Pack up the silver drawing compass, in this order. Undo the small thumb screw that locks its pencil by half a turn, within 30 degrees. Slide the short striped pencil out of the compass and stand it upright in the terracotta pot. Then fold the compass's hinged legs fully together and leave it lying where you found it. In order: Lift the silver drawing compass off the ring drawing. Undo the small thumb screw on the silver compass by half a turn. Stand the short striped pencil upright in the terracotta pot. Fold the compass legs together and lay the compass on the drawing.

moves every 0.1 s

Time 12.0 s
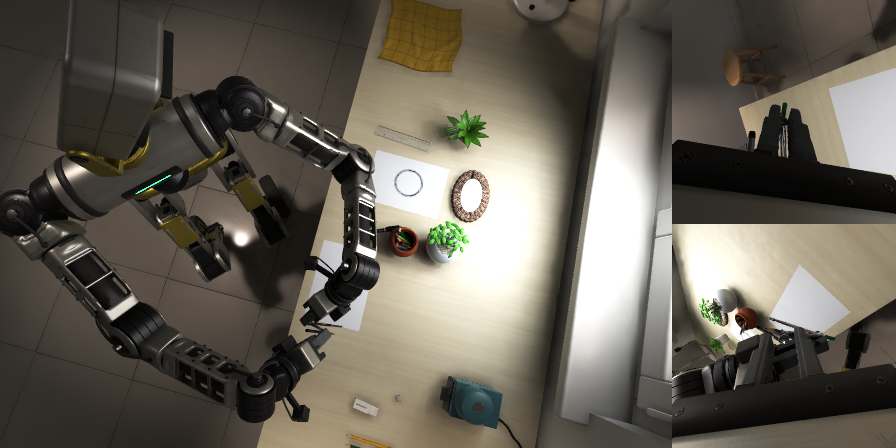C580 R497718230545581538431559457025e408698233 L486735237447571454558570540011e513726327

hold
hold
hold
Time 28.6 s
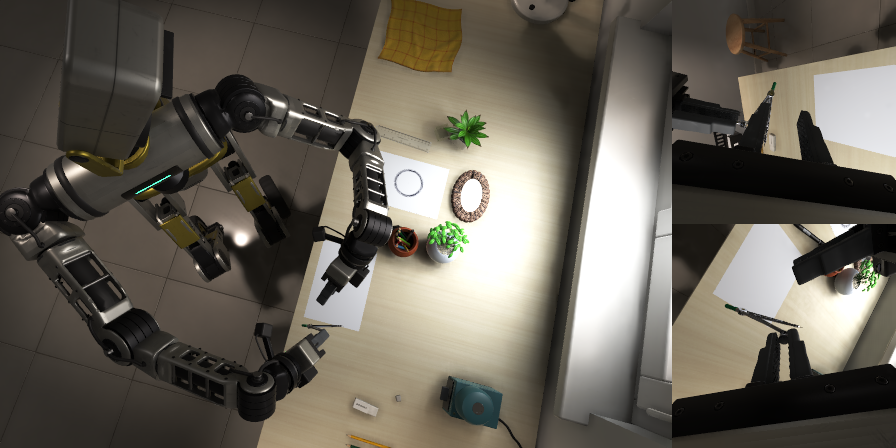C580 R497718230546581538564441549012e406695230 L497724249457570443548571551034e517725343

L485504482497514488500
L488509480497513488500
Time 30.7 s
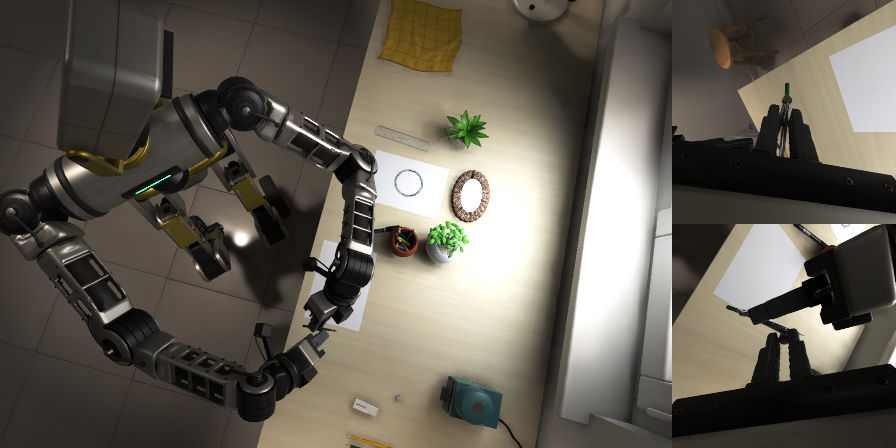C580 R497718230545581538564441549012e406695230 L492730234463576446570561537012e514724326

hold
hold
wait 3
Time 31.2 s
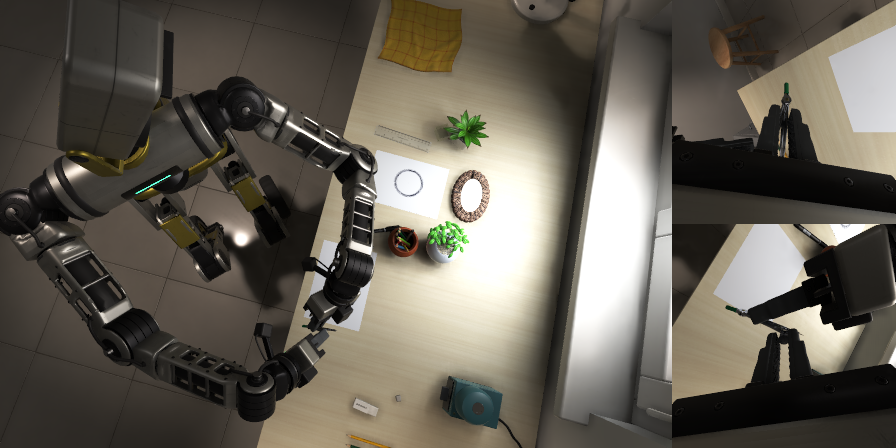C580 R497718230545581538564441549012e406695230 L492730234463576447570561538011e514724326

R500501500500500500511
hold
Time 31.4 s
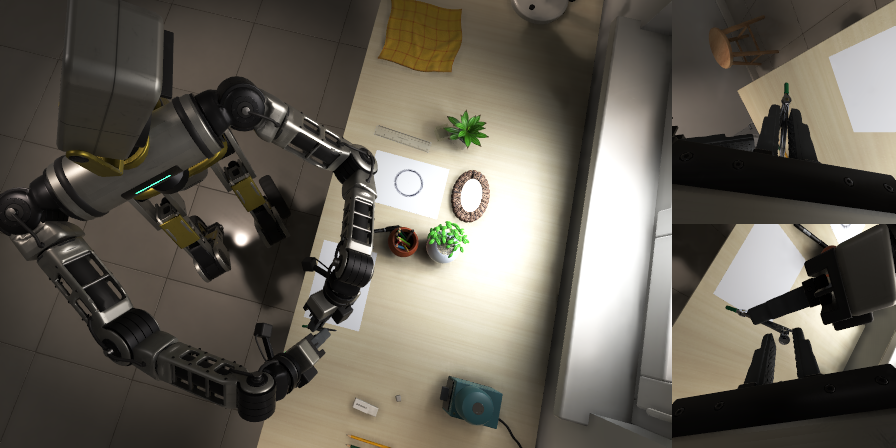C580 R496718230545581538564441549023e406695230 L492730234463576446570561537011e514724326

hold
hold
R498495498
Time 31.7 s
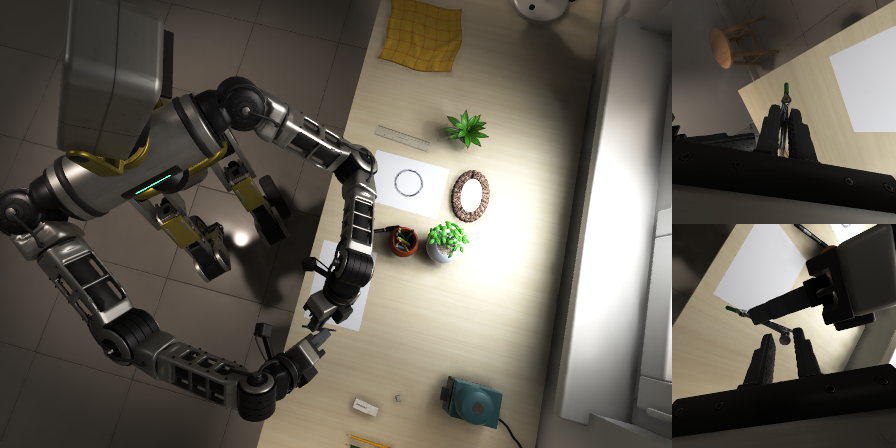C580 R497718230545581538564441549023e406696230 L492730234463576446570561537011e514724326

R494488495
R488478490 L503500503500498502500
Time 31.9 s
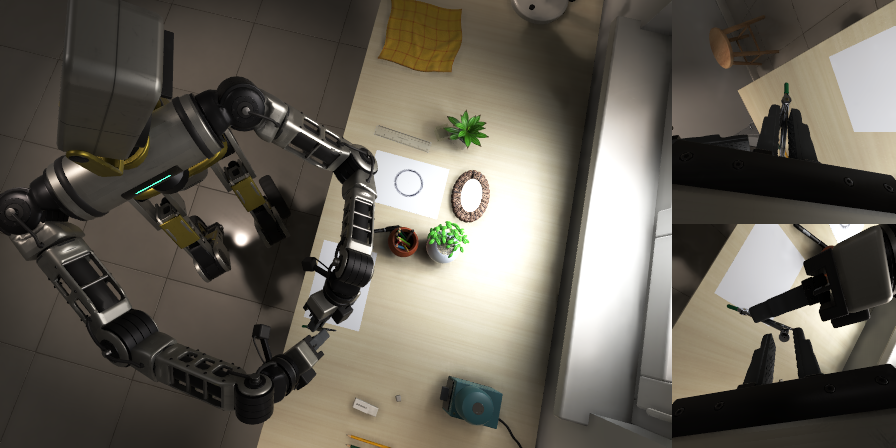C580 R495716229545581538564441549023e405694229 L492730234463576446570561537011e514724326

R483471486e492490492 L508500510501495504500e500505511
R481467485 L513499517502491507500
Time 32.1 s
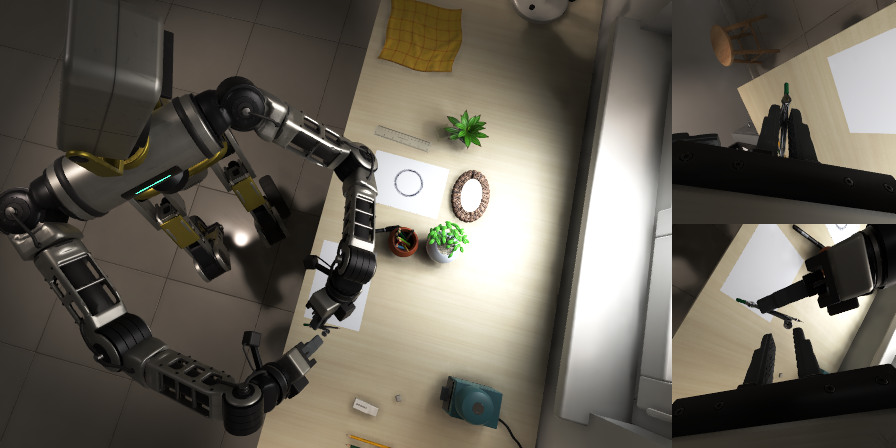C580 R492710226546581538564441549023e404692228 L493730236462575445567563540011e515725328

R481467485 L518499523503488510500
R484471487 L521498526503486511500
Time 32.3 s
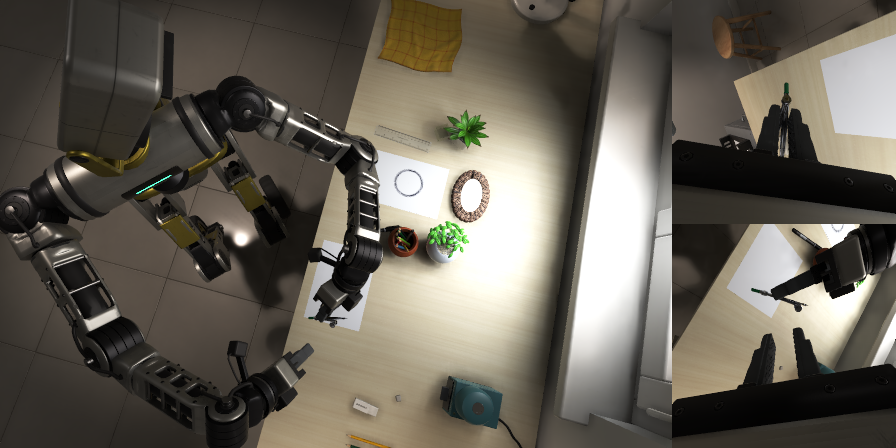C580 R488702222546581538564441549023e402688226 L497730241462573443558567547011e515726334

R488479490 L521498527503486511500
R493487494 L521498527503486511500
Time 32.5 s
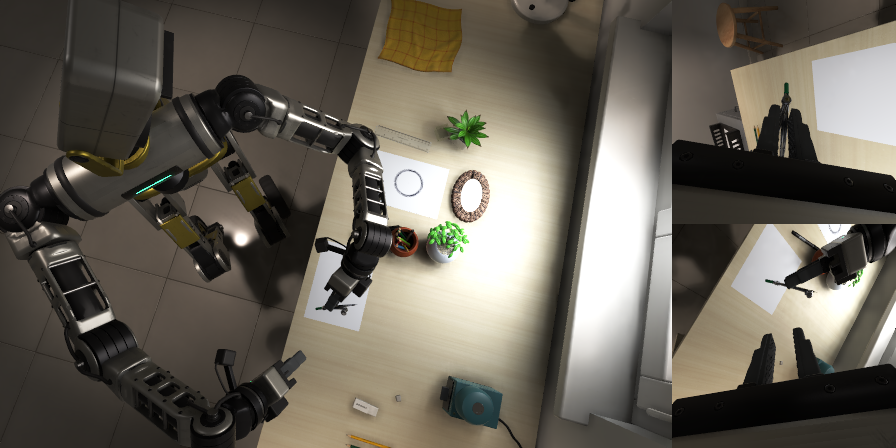C580 R485698220546581538564441549023e401686225 L502729247462571441547570554011e516726342

L522499527503486511500
R499499500 L522499526503486511500e498499531
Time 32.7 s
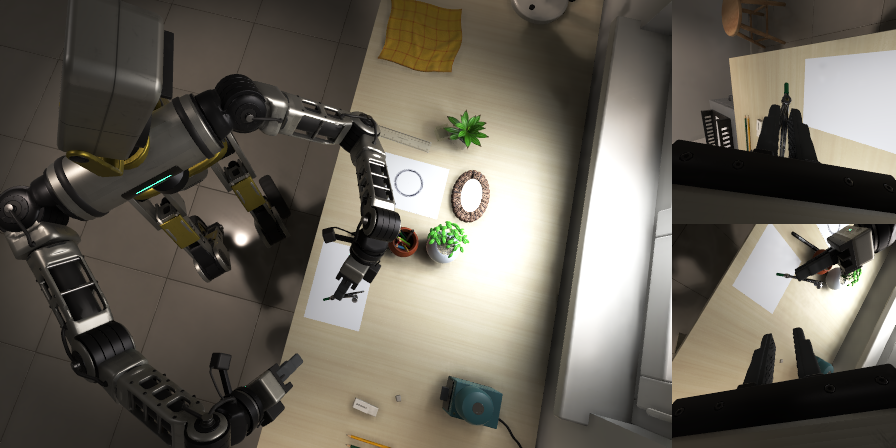C580 R484696219545581538564441549023e400685225 L507729253463569438534572560011e516725349

L521499526503486511500e496499529
R500500500 L521500527503486511500e495498529
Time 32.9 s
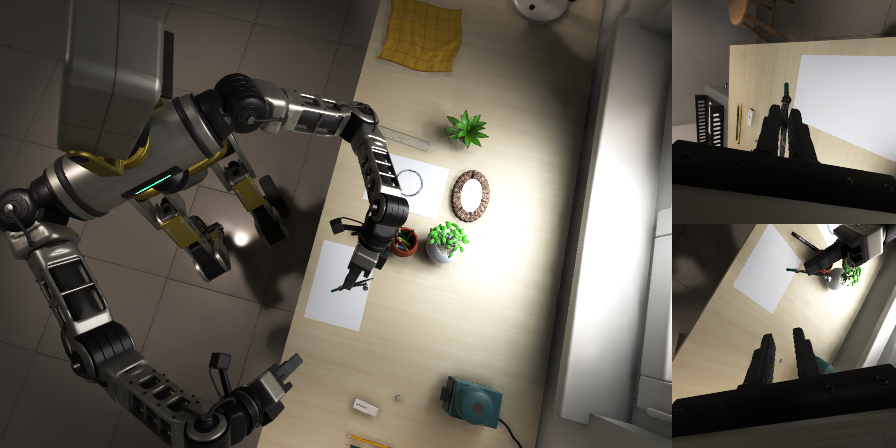C580 R484696220545581538564441549023e400685225 L511729258464567435521573564011e515725356

L522500527503486511500
L522500526504486511500
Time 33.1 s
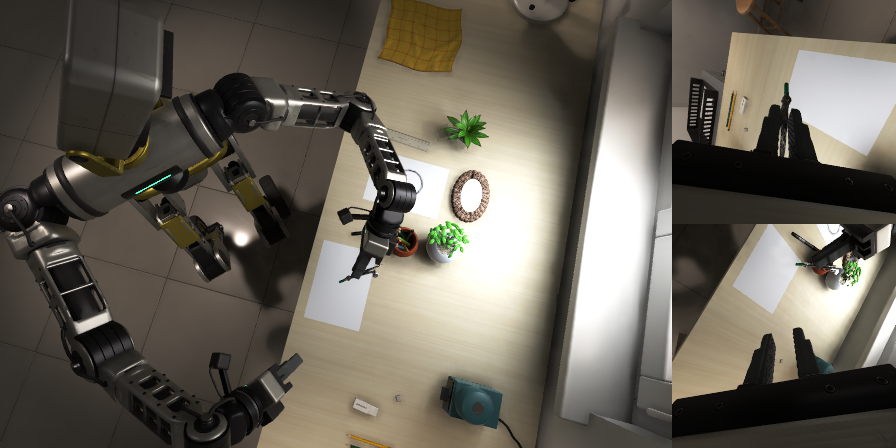C580 R484696220545581538564441549023e400685225 L516729265465565433508573567011e514724363

L521500526504486511500
L521500526503486511500
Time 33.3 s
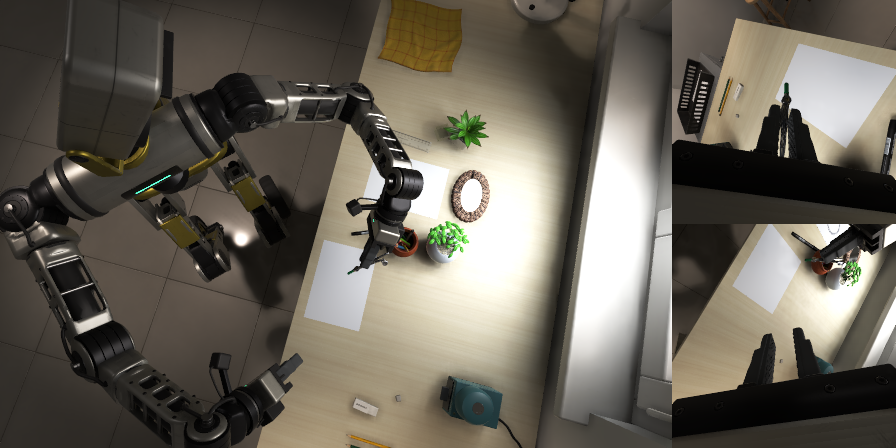C580 R484696220545581538564441549023e400685225 L520728270467565431494571570011e512724368

L521501526503486511500
L521501526503486511500
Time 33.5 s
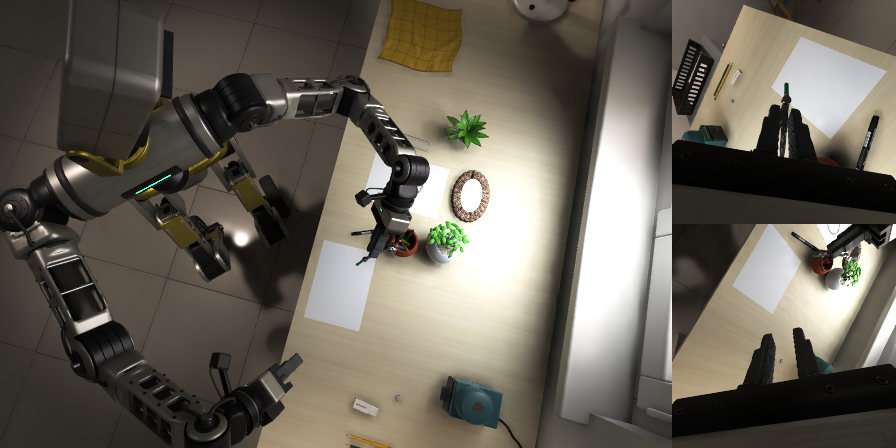C580 R484696220545581538564441549023e400685225 L525729276469563429481569570011e510724373

L521501526503486511500
L522502526503486511500
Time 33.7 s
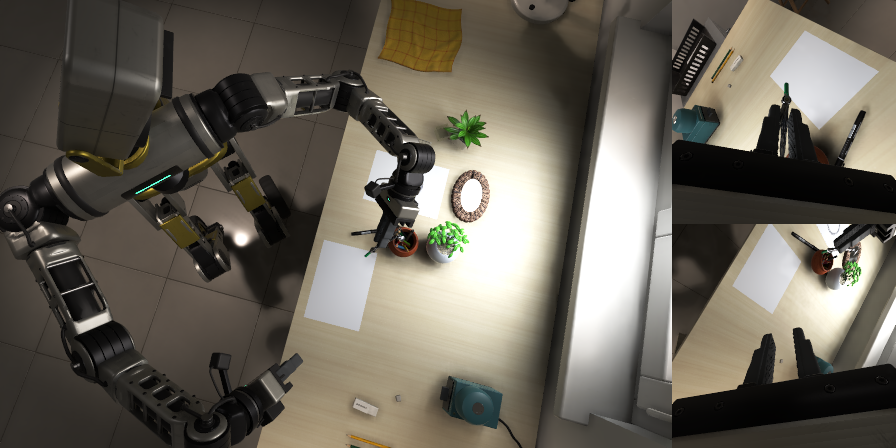C580 R484696220545581538564441549023e400685225 L530729282472562427468566568011e508725376

L522502526503486511500e491504509
L521502526504486511500e492504508
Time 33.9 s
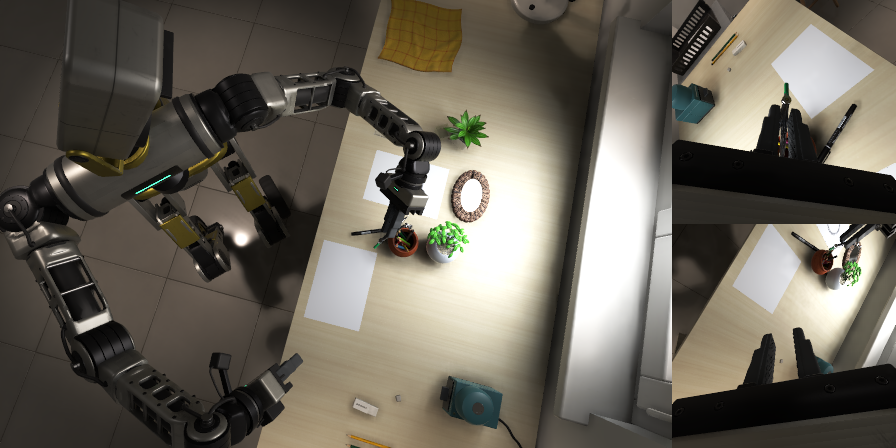C580 R484696220545581538564441549023e400685225 L535729288474561425455561565011e505726378

L521502525504486511500
L521502525503486511500
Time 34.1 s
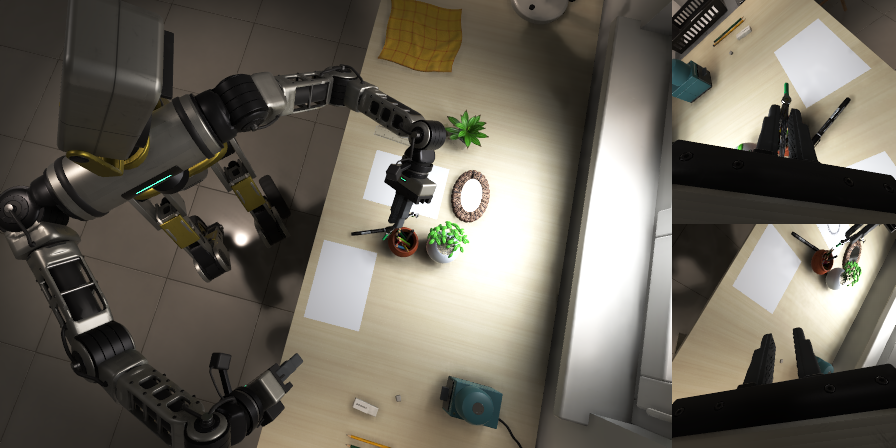C580 R484696220545581538564441549023e400685225 L539729294477561424443555561011e504726380

L521503525503486511500
L520505525503486511500
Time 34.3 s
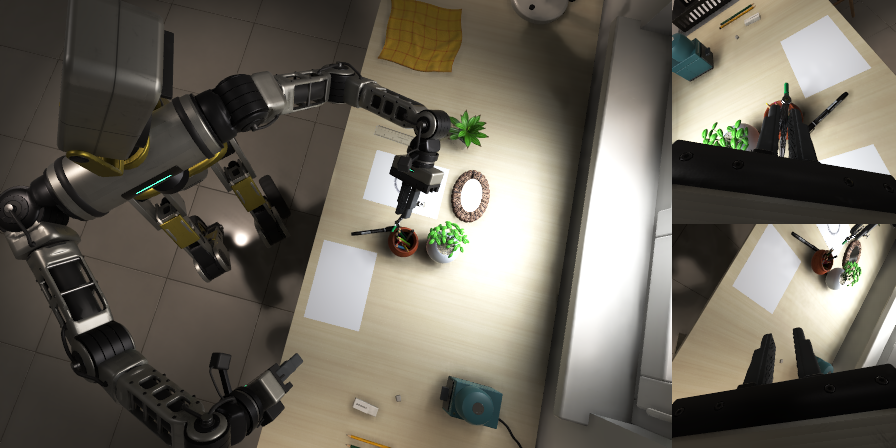C580 R484696220545581538564441549023e400685225 L544730299480561423432548556011e503726382

L520506524503486511500
L519508523503486511500
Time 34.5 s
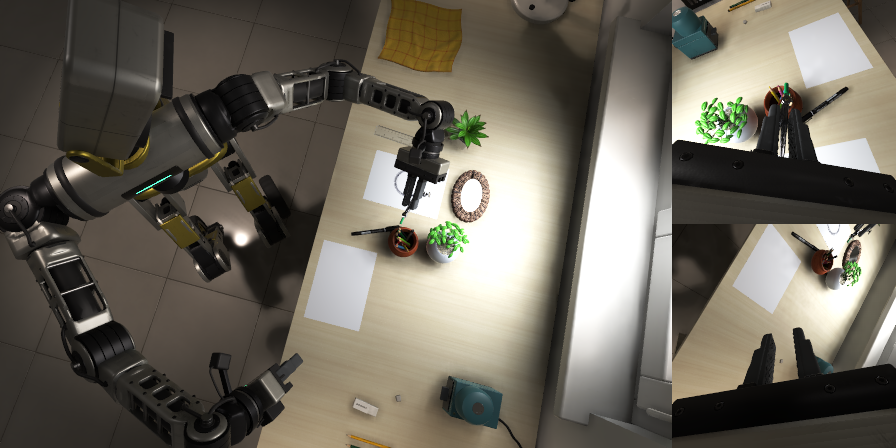C580 R484696220545581538564441549023e400685225 L548731305483561422423541549011e501726383

L517510521503486510500
L515514519504486510500
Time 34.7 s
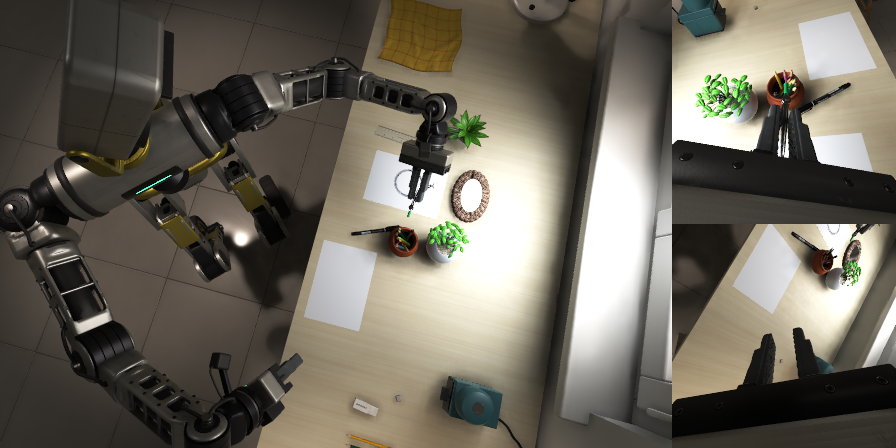C580 R484696220545581538564441549023e400685225 L552733310486561422415533541011e500726384

L514518516504486511500
L512523513503486511500
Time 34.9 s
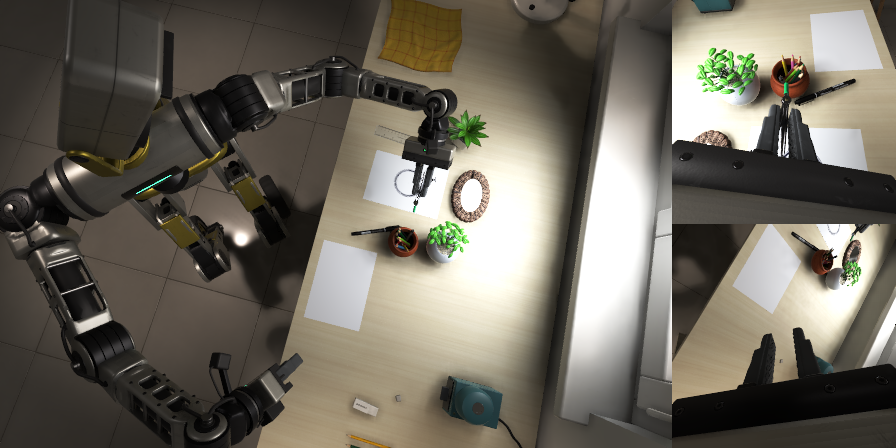C580 R484696220545581538564441549023e400685225 L555737313489562423409525532011e499727385

L509528510503486511500
L507533508503486511500
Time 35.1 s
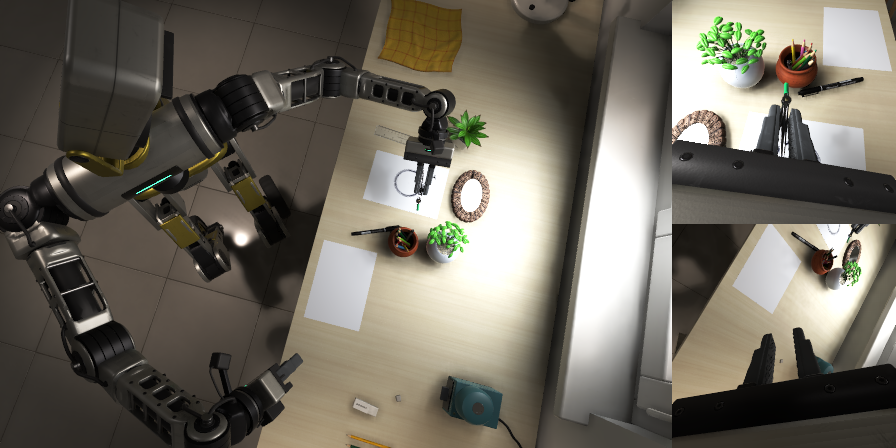C580 R484696220545581538564441549023e400685225 L557743316492563423404516523011e497728386

L506536507503486510500
L504536505502489508500
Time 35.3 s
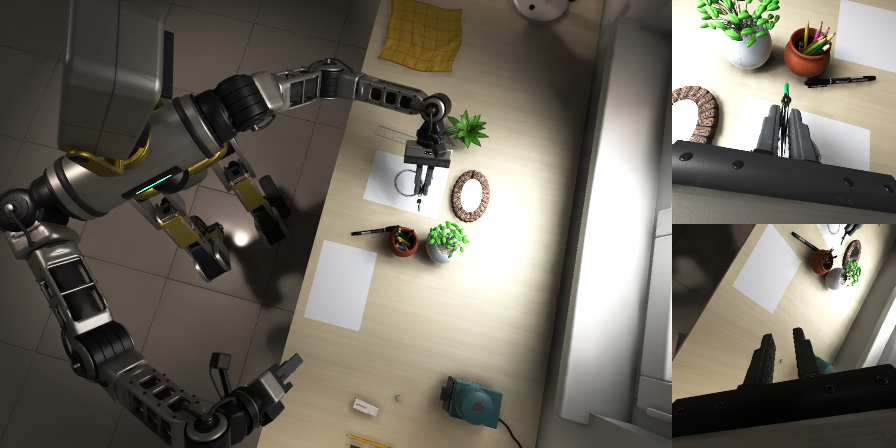C580 R484696220545581538564441549023e400685225 L558751317495564424401508513011e495730386

L502531503501494504500
L501522501501498501500
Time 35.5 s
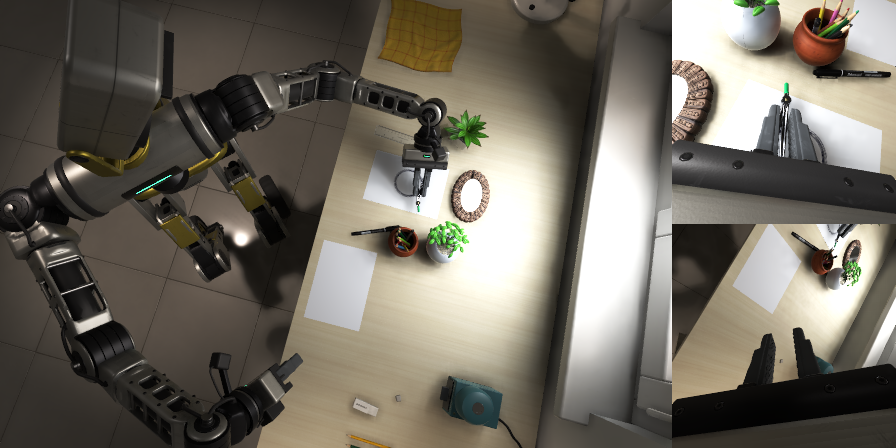C580 R484696220545581538564441549023e400685225 L559758318497565424400504508011e493732385

L501513500
L501507500
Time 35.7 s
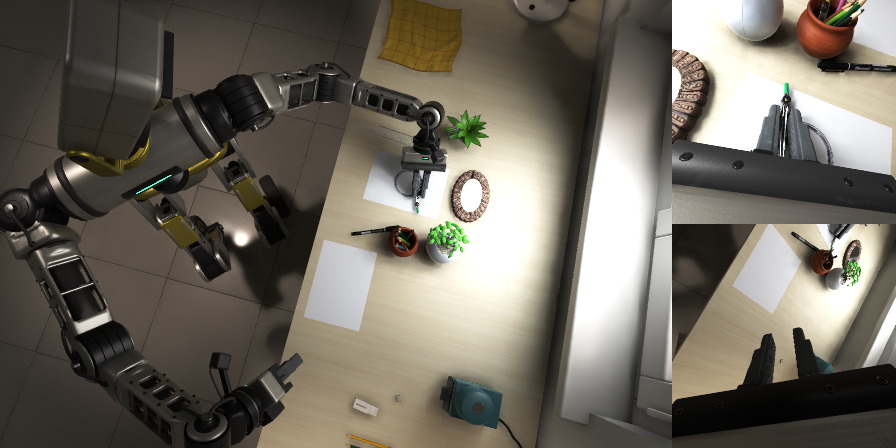C580 R484696220545581538564441549023e400685225 L559761318497565424400504507011e493732385

L500503500500500500500
hold
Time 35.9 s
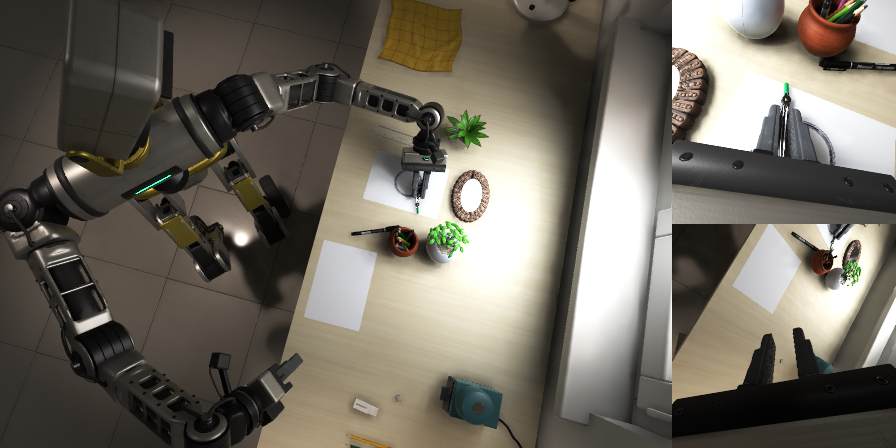C580 R484696220545581538564441549023e400685225 L559762318497565424400504507011e493732385

hold
L500501500500500500512
hold
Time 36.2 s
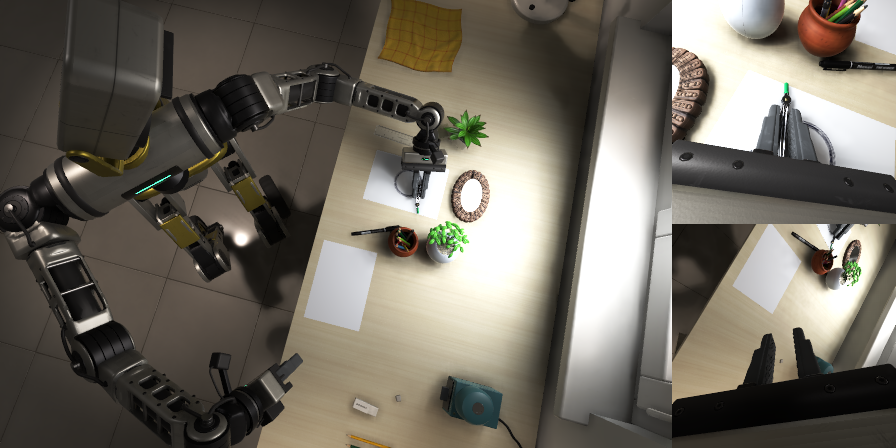C580 R484696220545581538564441549023e400685225 L559762318497565424400504507022e493732385

hold
hold
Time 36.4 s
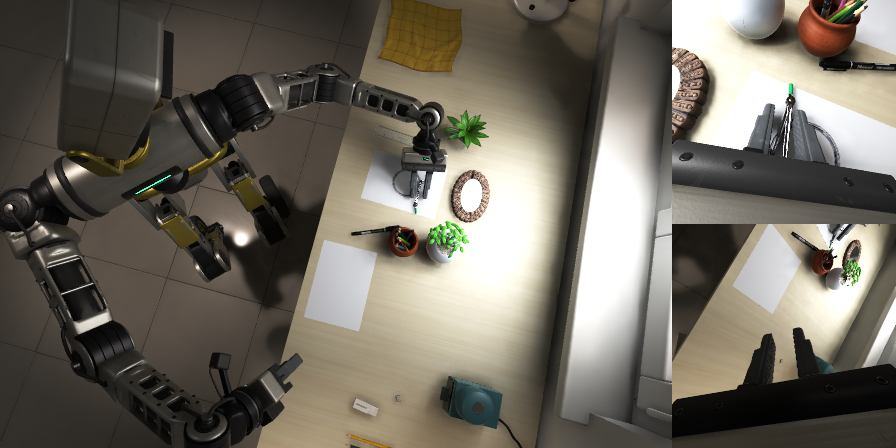C580 R484696220545581538564441549023e400685225 L559762318497565424400504507023e493732385

L499499500
L499489501
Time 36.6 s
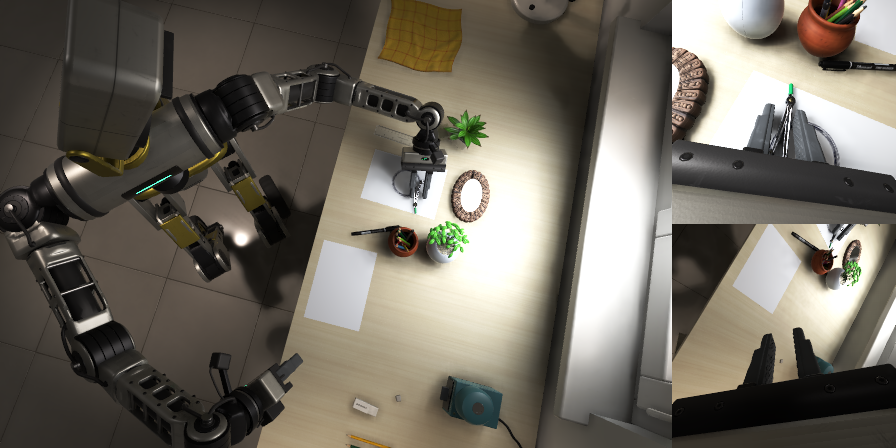C580 R484696220545581538564441549023e400685225 L559762318497565424400504507023e493732385

L500476501500500500537e503495502
L501464504e506492504
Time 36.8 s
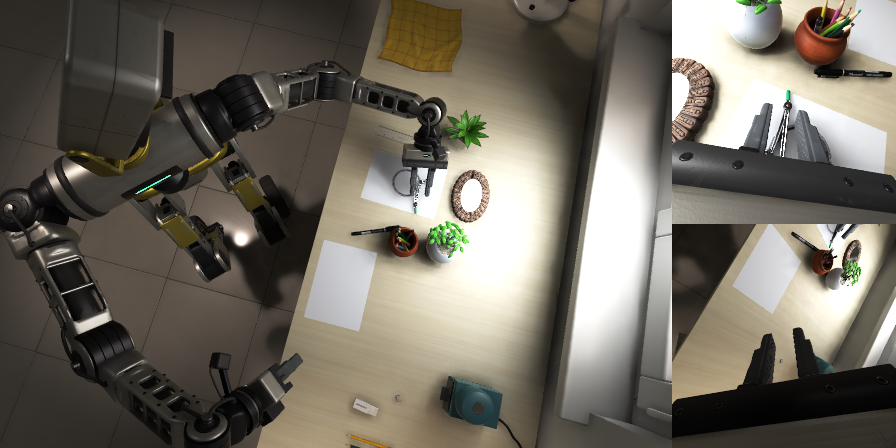C580 R484696220545581538564441549023e400685225 L559755319497565424400504507044e494731385

L501457507e507488506
L500453509e509486507
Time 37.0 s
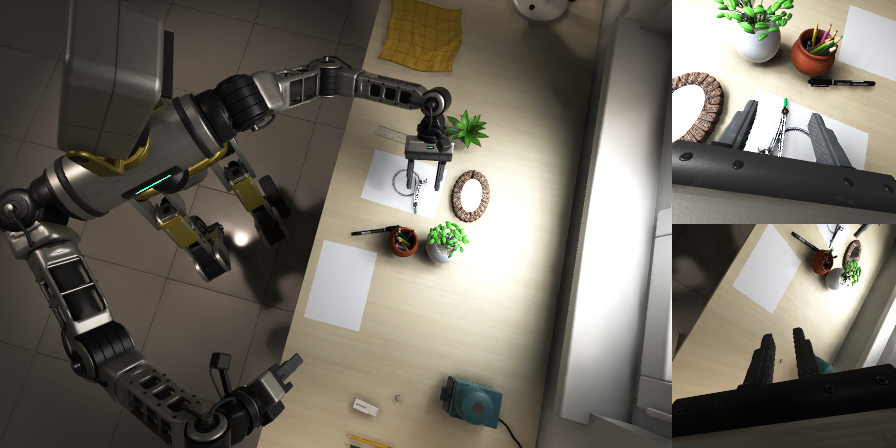C580 R484696220545581538564441549023e400685225 L559745320497565424400504507060e495729387

L500453510
L500462508
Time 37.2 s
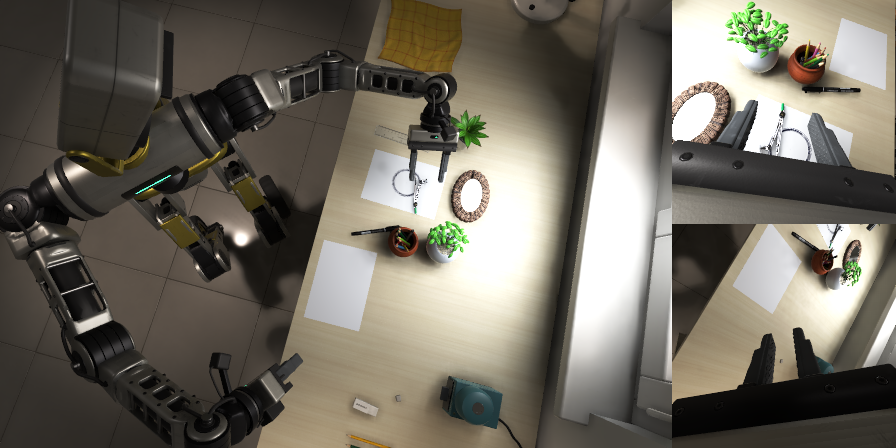C580 R484696219545581538564441549023e400685225 L559735323497565424400504507060e497726388

L500473506
L500486503
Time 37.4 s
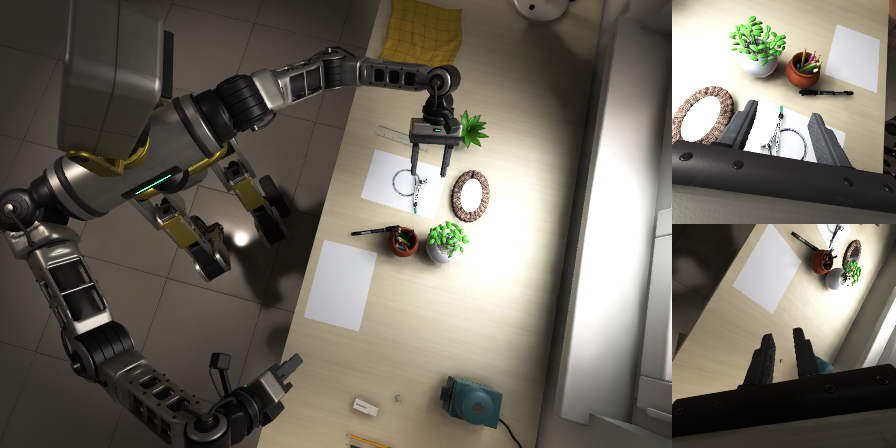C580 R484696220545581538564441549023e400685225 L559730324497565424400504507060e498724389

hold
hold
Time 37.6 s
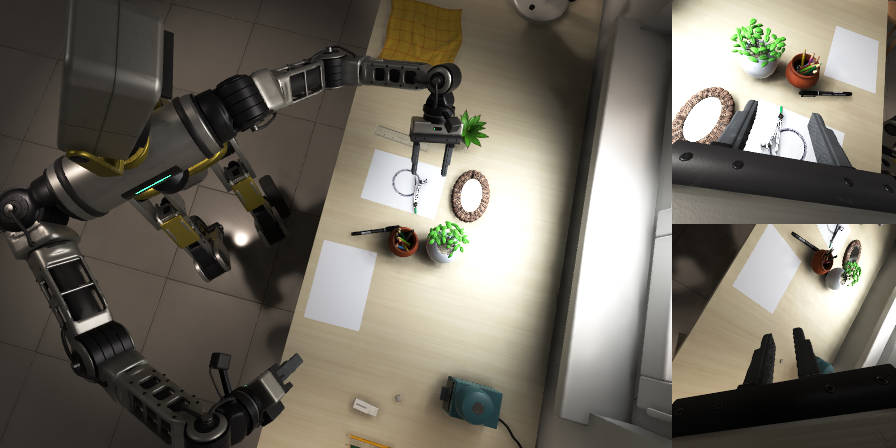C580 R484696220545581538564441549023e400685225 L559730324497565424400504507060e499723389

hold
L500500500
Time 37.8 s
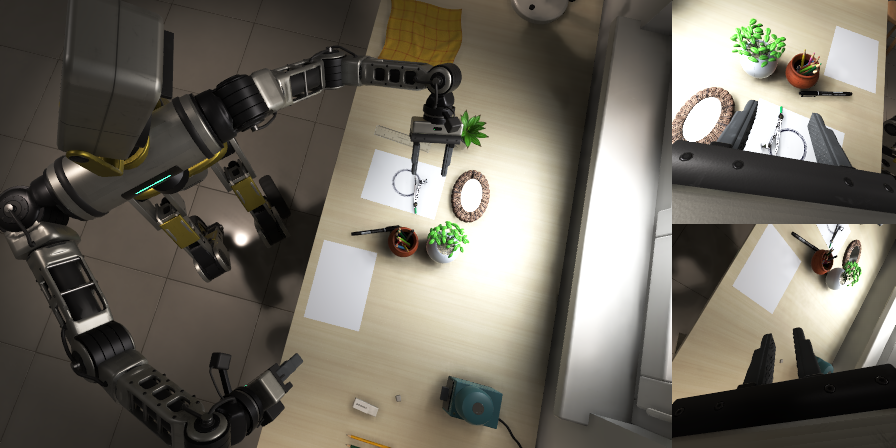C580 R484696220545581538564441549023e400685225 L559730324497565424400504507060e499723389

hold
hold
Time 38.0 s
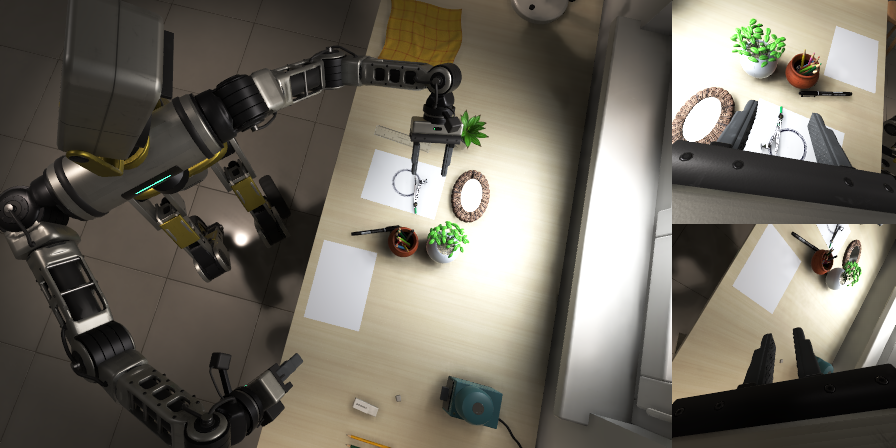C580 R484696220545581538564441549023e400685225 L559730324497565424400504507060e499723389

hold
hold
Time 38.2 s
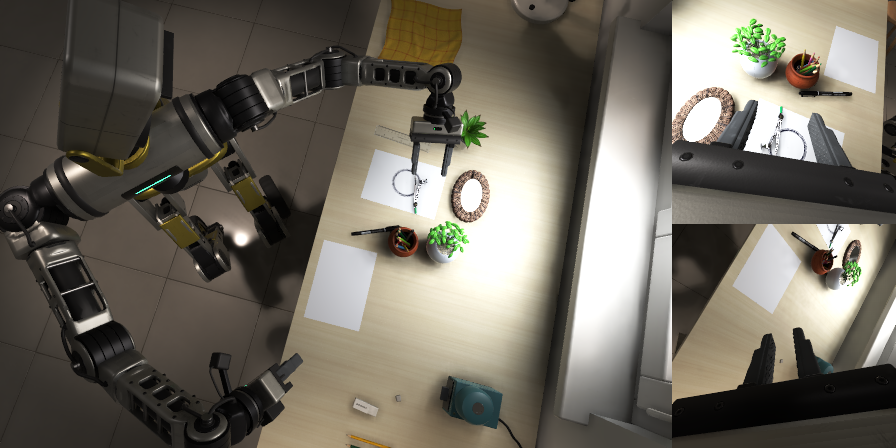C580 R484696220545581538564441549023e400685225 L559730324497565424400504507060e499723389

done
